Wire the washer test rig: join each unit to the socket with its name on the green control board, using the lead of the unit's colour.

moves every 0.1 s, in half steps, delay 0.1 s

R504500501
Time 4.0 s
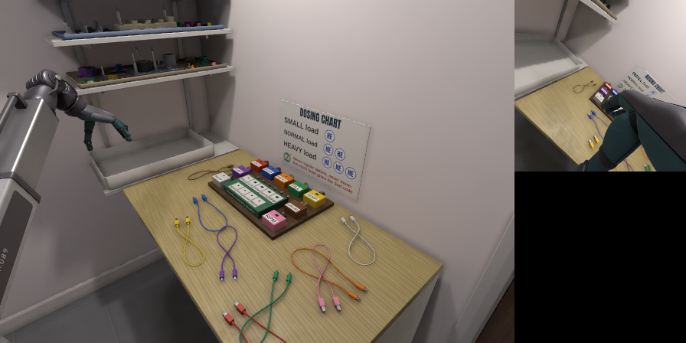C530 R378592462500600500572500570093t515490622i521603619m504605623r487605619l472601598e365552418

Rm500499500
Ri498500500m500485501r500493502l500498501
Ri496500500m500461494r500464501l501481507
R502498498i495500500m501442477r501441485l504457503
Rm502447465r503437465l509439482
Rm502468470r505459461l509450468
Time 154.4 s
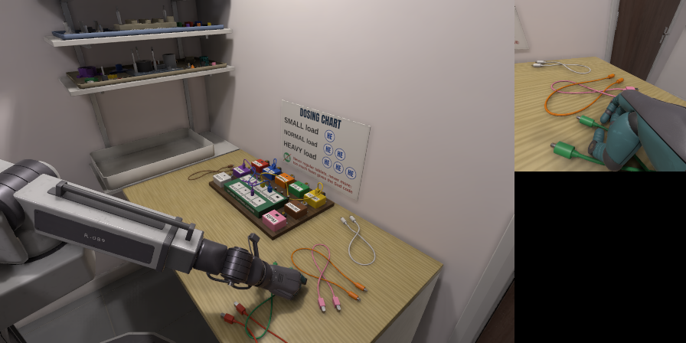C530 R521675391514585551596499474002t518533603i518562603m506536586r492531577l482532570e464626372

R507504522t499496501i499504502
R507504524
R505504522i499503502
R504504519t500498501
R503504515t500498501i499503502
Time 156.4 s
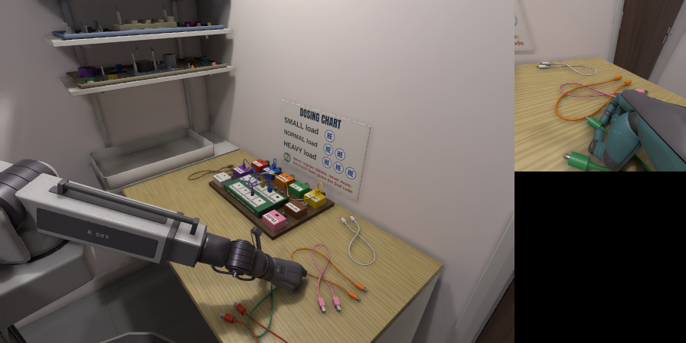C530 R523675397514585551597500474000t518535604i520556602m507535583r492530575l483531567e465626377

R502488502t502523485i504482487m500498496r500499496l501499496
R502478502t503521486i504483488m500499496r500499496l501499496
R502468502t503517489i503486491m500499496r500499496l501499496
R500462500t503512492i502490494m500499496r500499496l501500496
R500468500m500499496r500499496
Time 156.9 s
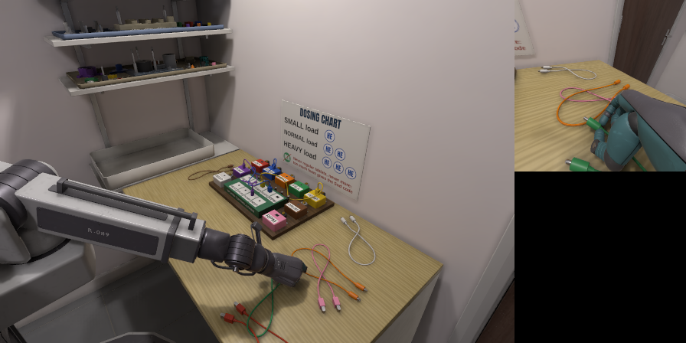C530 R523670397514585551597500474000t516536606i520555602m507533577r492529570l484530561e465623377

R502478502m500499496r500499496
R502488502m500499496r500500496l500501499
hold
Rm500500497r500500497l500501499
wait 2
R504498511496496499500t503517488i503487491m500501500r499501498
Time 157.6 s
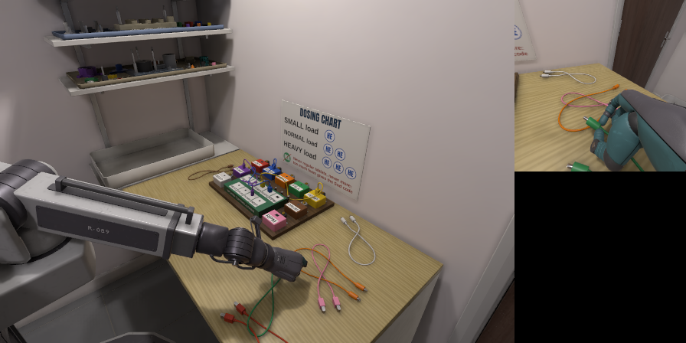C530 R523666397514585551597500474000t516536606i520555603m507532571r492528565l483531557e465618377

R507494522492494500500t503518487i503485490m500501500
R509488539484492498500
R512484554476490497500t503519486i503485489r500500498
R514482565470486495500t504519486
R517482570470484497500
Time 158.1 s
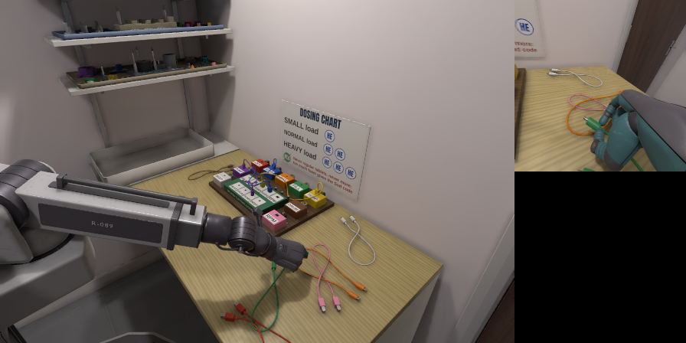C530 R524664404512590542598496480000t516536606i520555603m507532570r492529565l483531556e467615384

R516482571470484497500
R515482569470486495500
R515482569470486495500
R515482569468484497500
R517482570470484497500
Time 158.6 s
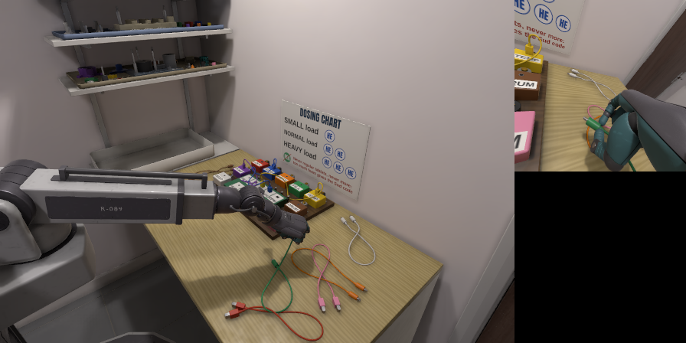C530 R528659421511598517599489495000t516536606i520555603m507533570r492529564l483531556e472609404

R515484569470484495500
R515484569470484495500
R515484569470484495500
R515484569470486497500
R513484569470486497500
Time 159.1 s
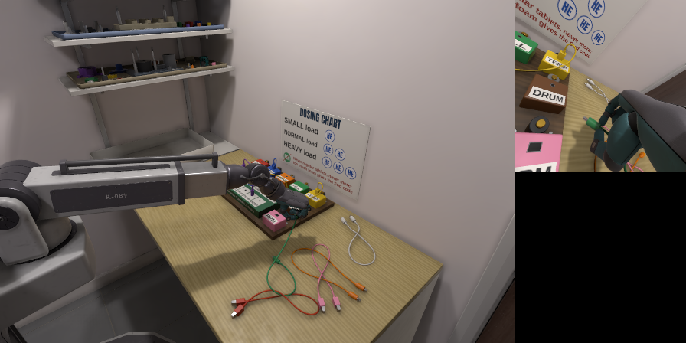C530 R533654437514599491598487513000t516536606i520555603m507533570r492529564l483531556e476605425

R515486569470484495500
R515488569468484495500
R513490569468484497500
R513490567470486497500
R513488567470486495500
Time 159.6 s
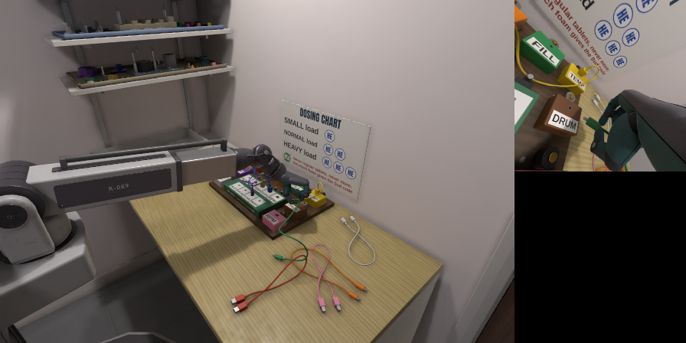C530 R537651455520592466595491529000t516536606i520555603m507533570r492529564l483531556e480603448

R513488567470484495500
R513490567470484497500
R515490567470484497500
R513490567470484495500
R513490567470484495500
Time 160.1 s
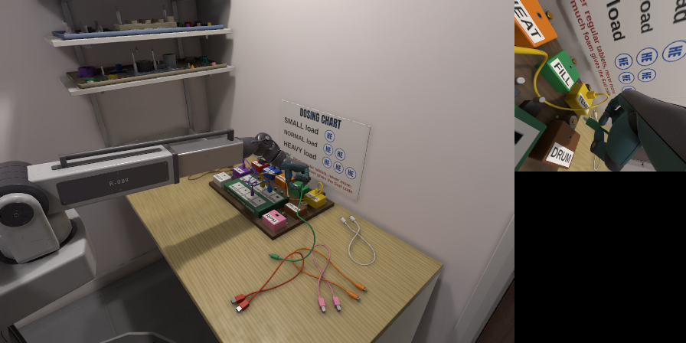C530 R541647471528579445590498543000t516536606i520555603m507533570r492529564l483531556e483604469

R513492567470486497500
R514494565470486497500
R512498564470484495500
R510500562470484495500
R510506556472486496500
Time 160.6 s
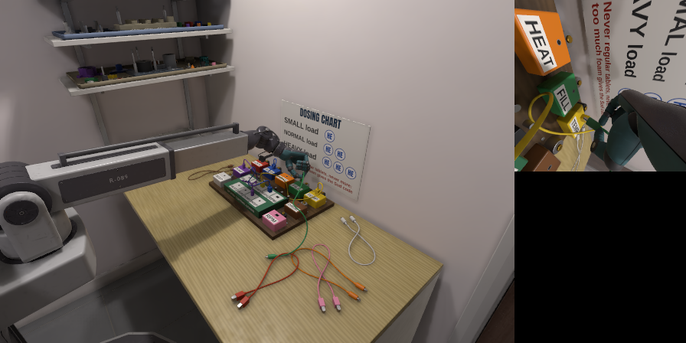C530 R545644488539560430584509554000t516536606i520555603m507533570r492529564l483531556e485606489

R510512545478490497500
R507522530486492499500
R505526515
R503524505498498500500
R502518500
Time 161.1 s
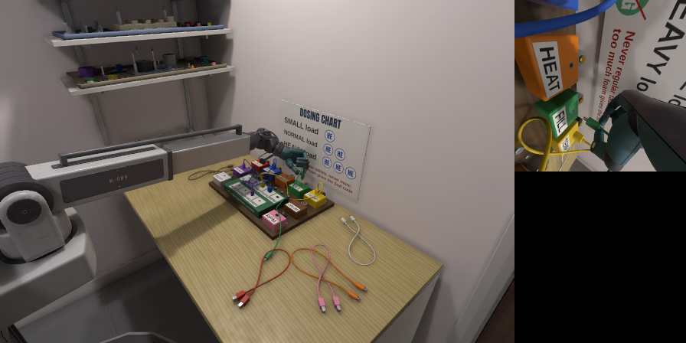C530 R547648498546547424579517559000t516536606i520555603m507533570r492529564l483531556e486613501

hold
R500504498
hold
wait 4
R500498498
hold
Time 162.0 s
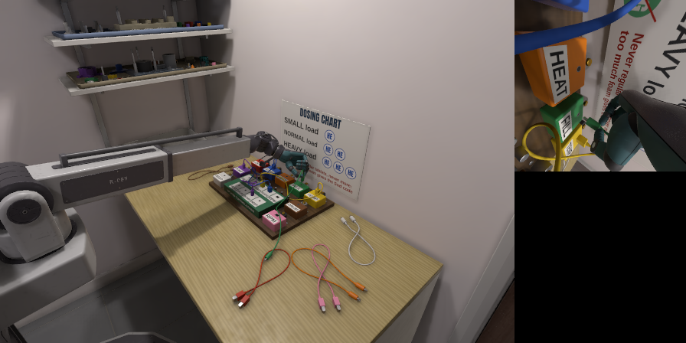C530 R547650498546546425579517559000t516536606i520555603m507533570r492529564l483531556e486616501

hold
R502500498
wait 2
R500504500
R498506500500500498500
R498510500501500496500
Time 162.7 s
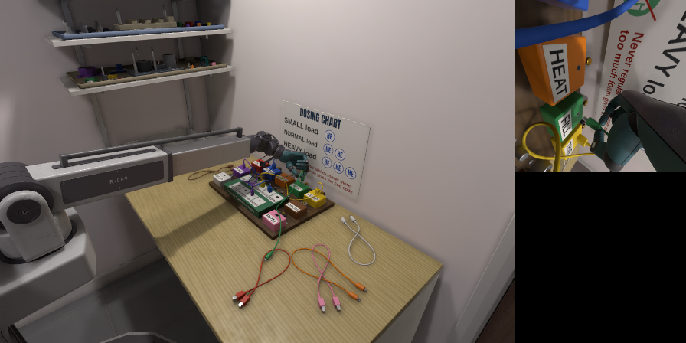C530 R547651498546546425579517559000t516536606i520555603m507533570r492529564l483531556e486616501

R498510500503500497500
R500512500
R500512500
R500512500
R500512502
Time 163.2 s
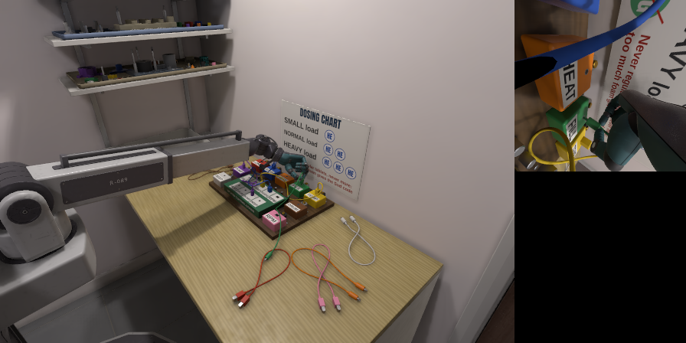C530 R547653498547546425579515559000t516536606i520555603m507533570r492529564l483531556e485619501

R497512503t504522483i504483486
R495512505t505525480i504480483
R497516505t506528476i505478479
R498520502t508530472i507476476
R500524500t509532469i507475473
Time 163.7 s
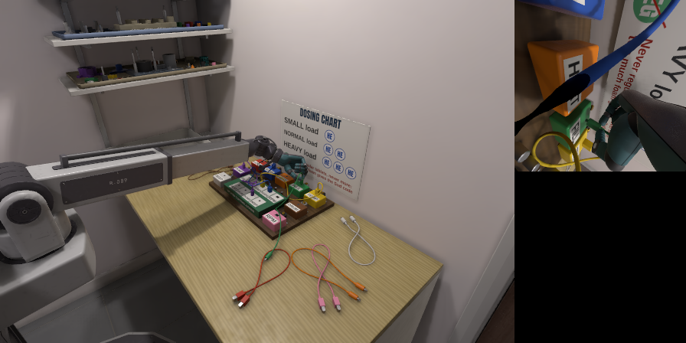C530 R546655499548546425579514559000t514536606i520555603m507533570r492529564l483531556e485620501

R500524500t510533467i508474471
hold
R500512500
R502508500
R502504500
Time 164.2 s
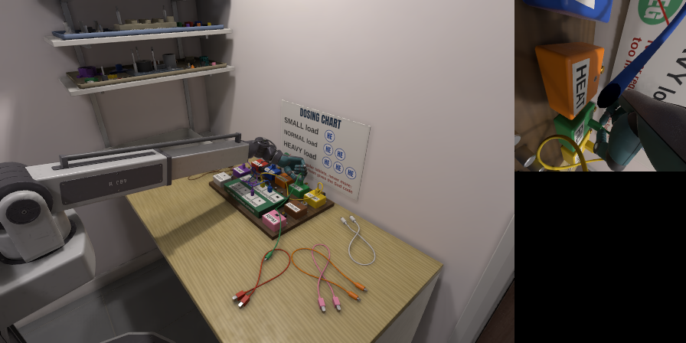C530 R546656499548546425579514559000t513537605i519556602m507533570r492529564l483531556e485622502

R502502500
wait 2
Rt510530472i507475476m500500501r500501500l500500502
Rt507517486i503486490m500502505r500501505l501499505
Rt505501496i500503500m500501511r499501506l500500509
Rt504492499i498511503m500502509r499502511l499501512
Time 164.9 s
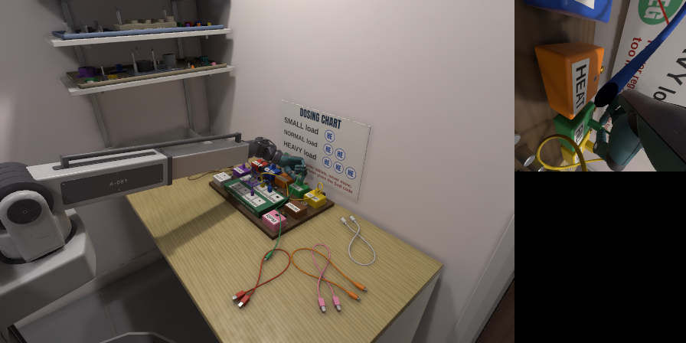C530 R546656499547546425579515559000t513537606i519556602m507533572r492529566l483531558e485621501

Rt504491499i498512503
Rt503490500i498512503m499501503r500502506
Rt502496500i499504501m499501503
Rt501500500i500499500r500500501l500501502
R500498500t500502500m500501503
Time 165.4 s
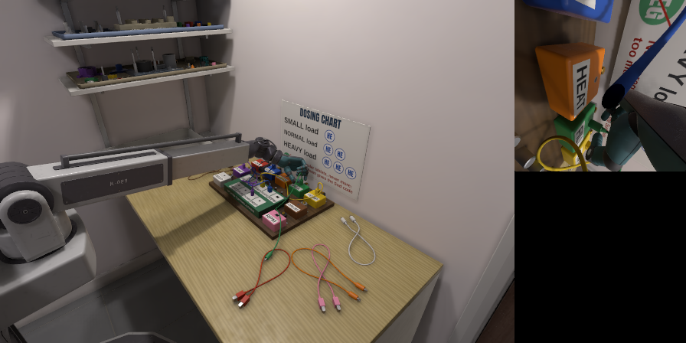C530 R546657499547546425579515559010t518527604i518569605m506535582r492532578l482532569e485622501

R499496504i500498500m500501503
R493490511m500501503
R488484518
R481476522m500501502
R473466520
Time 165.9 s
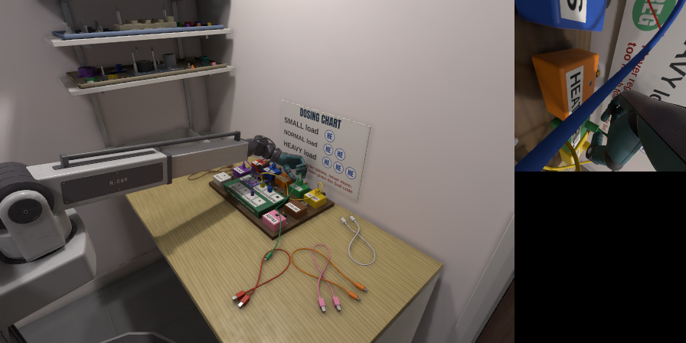C530 R544654501547546425579515559007t518529604i518567605m506536586r491531578l482532570e483620503

R465458517
R460454513
R465460508
R476472505
R489484504
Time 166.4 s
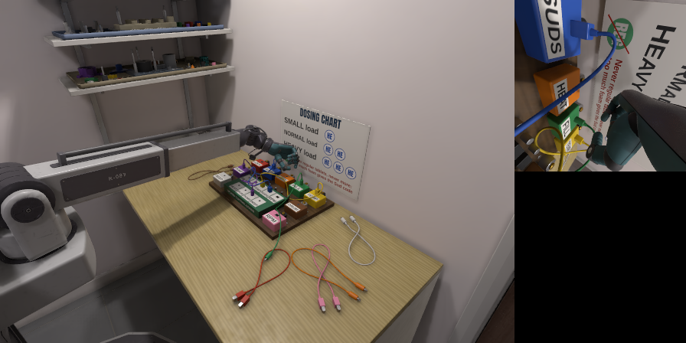C530 R536644506548546425579515559008t518529604i518567605m506536587r491531578l482532570e475611507

hold
R500500500
hold
hold
R499496496500498502500
R492490488501494506500
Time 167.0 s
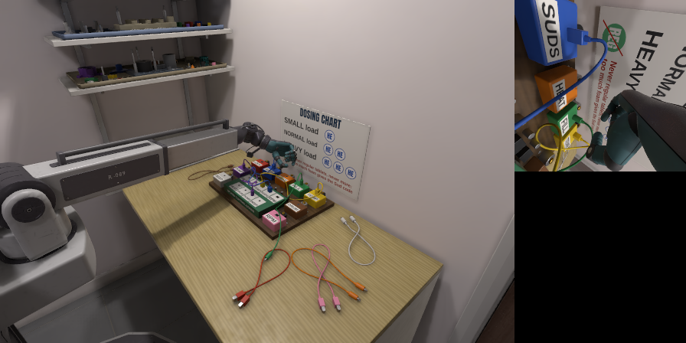C530 R534642506547546425579515559008t518529604i518567605m506536587r491531578l482532570e474609507

R485482478501488513500
R476478470502482517500
R471476465501478521500
R468476460500474525500
R470478460500476525500
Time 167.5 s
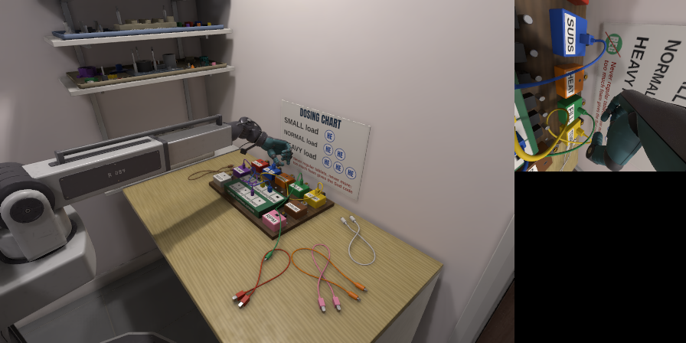C530 R528638500551554433567525571008t518529604i518567605m506537587r491531578l482532570e470601497

R473480465501478521500
R481488475503486515500
R491492486502492511500
hold
R500500498
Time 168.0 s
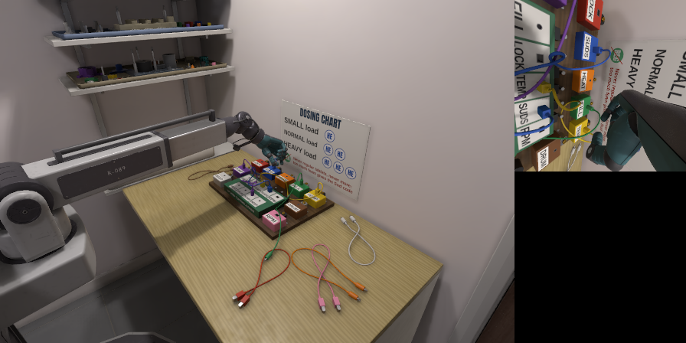C530 R522634494552562441551532580008t518529604i518567605m506537587r491531578l482532570e467592483

R500500500500500500500
hold
R502500500 B500499500
B501492500
B504478500
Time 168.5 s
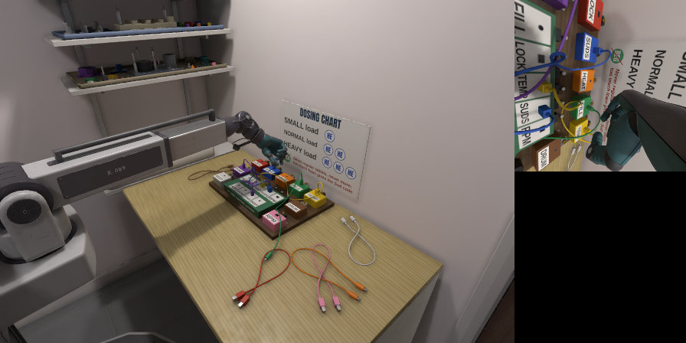C530 R522634494552562441551532580008t518529604i518567605m506537587r491531578l482532570e467591483

B507463500
B509451500
B509444499
B509443499
R498500502 B509445500
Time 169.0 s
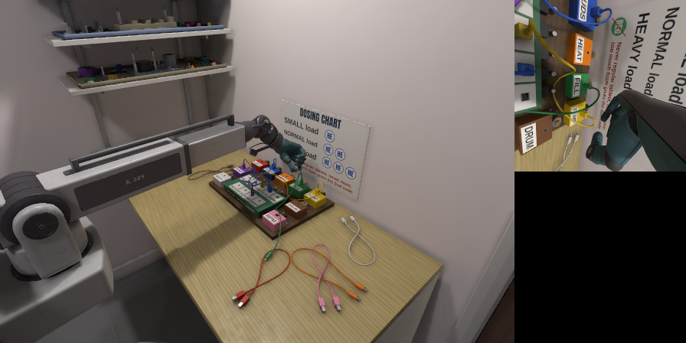C530 R542634480552562441551532580008t518529604i518567605m506537587r491531578l482532570e484591471

B508453500
B506465500
B503480500
hold
hold
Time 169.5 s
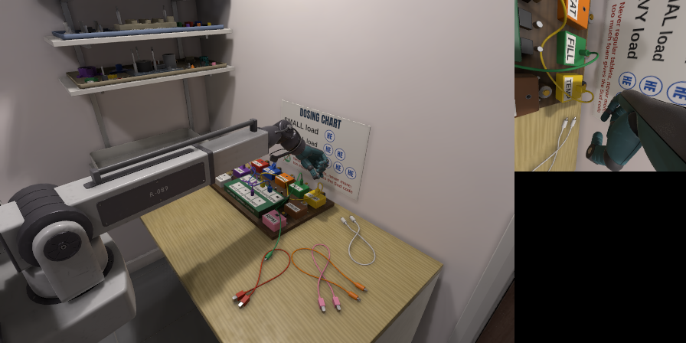C530 R557635468552562441551532580008t518529604i518567605m506537587r491531578l482532570e501591458

hold
hold
hold
R497502493501496504500
R489502487500492508500
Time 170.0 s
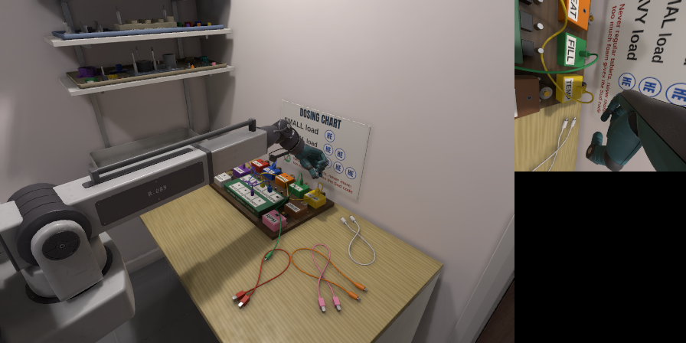C530 R556635469552562442551532580008t518529604i518567605m506537587r491531578l482532570e501591458

R481506475501484515500
R475508466501478521500
R471508458502474525500
R467508457502474527500
R467510456502474527500
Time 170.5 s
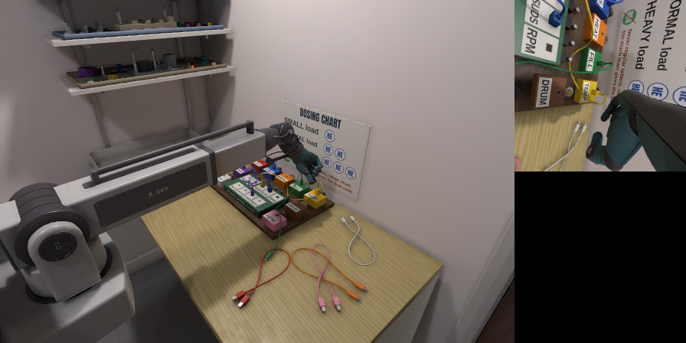C530 R550637461551571452530538587008t518529604i518567605m506537587r491531578l482532570e501589446

R467510456502472529500
R467510456502472529500
R469512458502472529500
R469512458502474529500
R469512458500474529500
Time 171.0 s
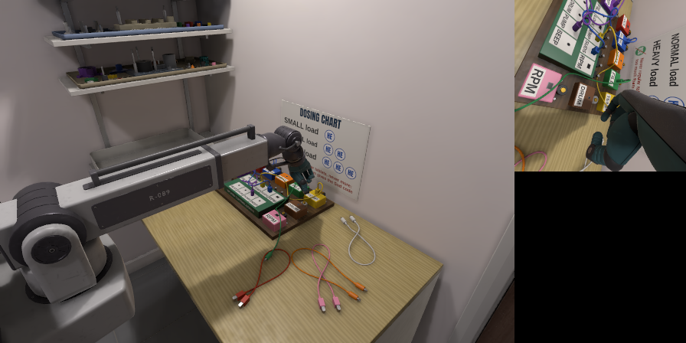C530 R540640451542584465497540592008t518529604i518567605m506537587r491531578l482532570e503586430

R469510458500472527500
R469512456502472527500
R467512456502472527500
R466514453502472527500
R464516451502472527500
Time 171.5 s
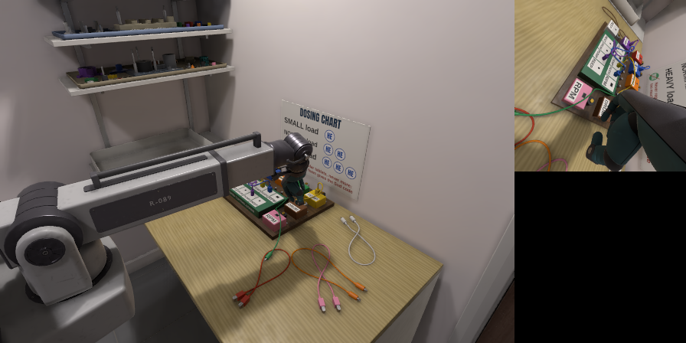C530 R530643440530592476465534588008t518529604i518567605m506537587r491531578l482532570e507587418

R464520451504472526500
R464524453503472523500
R465528455502472525500
R469532456500474527500
R471534458498474526500
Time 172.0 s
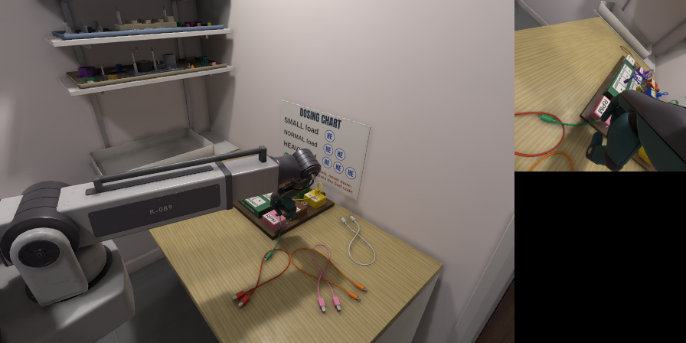C530 R520649428514598486438520576008t518529604i518567605m506537587r491531578l482532570e510593407

R474536463496474526500
R477538468496474526500
R480540473496478526500
R485542478496480526500
R491544486496486519500
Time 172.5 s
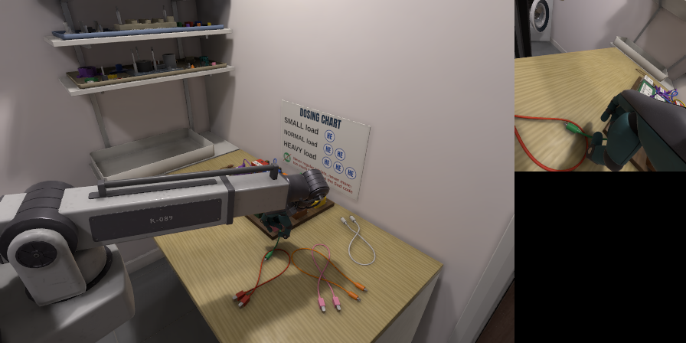C530 R512659420495599486420505560008t518529604i518567605m506537587r491531578l482532570e516604404

R497544493495492511500
R498536498
R500526500
R500512500500500500500
R502504500
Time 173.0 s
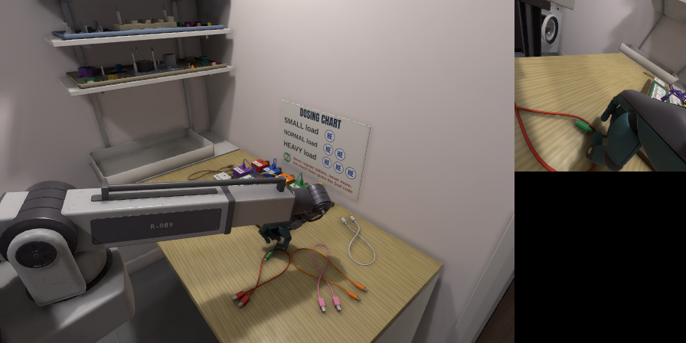C530 R511668418489598483417500556008t518529604i518567605m506537587r491531578l482532570e519614405

hold
hold
hold
R497504493505502497500t500501500i500499500
R491508488510506494500t500506498i501494497m500499498r500499498l501500499
R486514480515510489500t500501500i500498500m500499500r500500499l501500500
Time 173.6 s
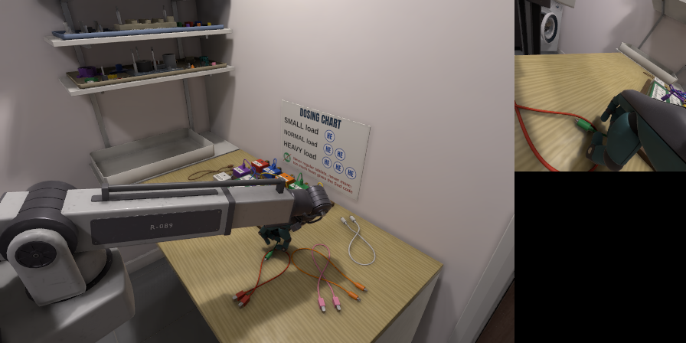C530 R511668417490598486418500557007t518529604i518566605m506536587r491531578l482532570e519615404

R485518478517510488500t500505498i501495498m500500499r500500499
R488520481514508491500t500499501i500502501m500501501r500500501
R496520489510504494500
R504516493
R508510494r500500499
